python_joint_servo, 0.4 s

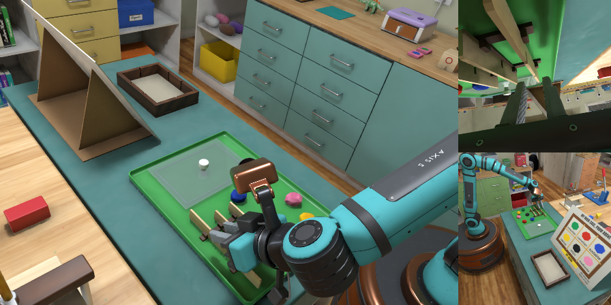R joints -14 10 111 -63 59 107, 779 0 59, 41 -68 -60, 85 52 0, 23. Base. Camera 910 406 600, -22 -74 -63, -98 18 12
arm.servo_j([-0.239, 0.172, 1.935, -1.094, 1.028, 1.870])
arm.gripper.move(0.023)
base.move(0.000, 0.000, 0.000)

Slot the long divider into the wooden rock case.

arm.servo_j([-0.239, 0.185, 1.949, -1.109, 1.015, 1.898])
